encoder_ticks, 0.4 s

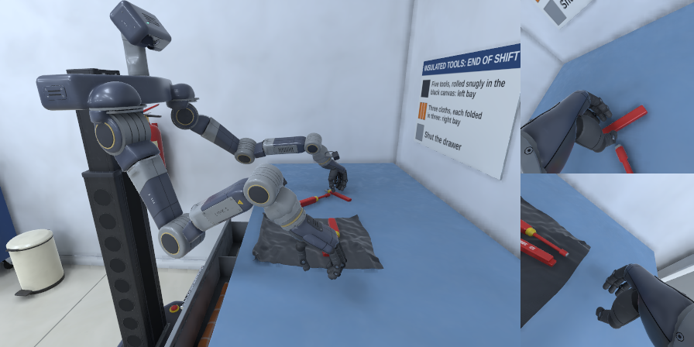R joints 19 33 3 88 14 -87 -17, 563 -322 892, 0 7 -100, 100 0 0, 36, tips 15 21 124, 21 72 125, 4 72 125, -13 72 122, -27 75 109. L joints 22 58 -48 51 13 -68 51, 701 277 853, 3 -4 -100, -84 -54 0, 26, tips 15 -27 124, 21 -68 125, 4 -68 125, -13 -69 122, -27 -71 109. Torso joints 568. Base. Camera 504 -864 1282, -11 95 -30, 99 11 -4
2265,2423,2081,3054,2213,1056,1858,36,15,21,124,21,72,125,4,72,125,-13,72,122,-27,75,109,2302,2703,1501,2628,2201,1269,2625,26,15,-27,124,21,-68,125,4,-68,125,-13,-69,122,-27,-71,109,568,0,0,2048

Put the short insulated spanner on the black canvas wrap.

2265,2423,2081,3054,2213,1056,1858,36,15,22,124,21,72,125,4,72,125,-13,72,122,-27,74,109,2296,2689,1500,2606,2190,1299,2631,28,15,-25,124,21,-68,126,3,-68,125,-13,-69,122,-27,-71,109,568,0,0,2048
